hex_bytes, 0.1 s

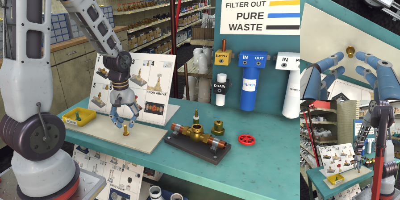R -130 460 773, 0 100 0, -100 0 5, 25, tips 19 -21 146, 18 20 146, -18 20 146, -18 -20 146. Camera 514, -3 43 90, 100 7 0

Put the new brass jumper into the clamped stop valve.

7FB80481D800800800CD7800800800800800800800800800800800800
